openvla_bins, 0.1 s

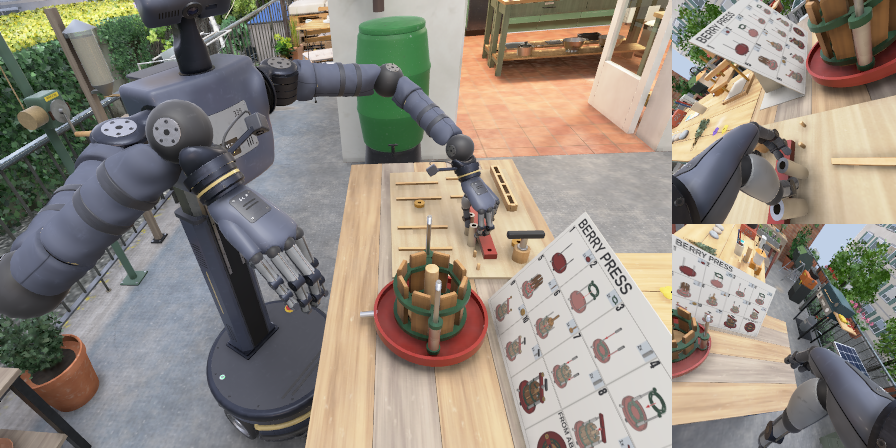R -69 70 521, 10 80 59, 81 28 -51, 96, tips 15 -12 123, 21 106 124, 4 106 125, -13 107 122, -28 104 102. L 379 11 1061, 10 80 60, -41 -51 75, 32, tips 15 -23 125, 24 -71 125, 6 -71 125, -10 -40 67, -21 -39 59. Base. Camera 745, -10 -80 -59

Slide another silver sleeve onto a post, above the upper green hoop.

128 128 128 128 128 128 255 128 128 128 128 128 128 128 128 128 128 128 128 128 128 128 128 128 128 128 128 128 66 128 127 128 128 129 128 128 130 128 128 128 128 128 128 128 128 128 128
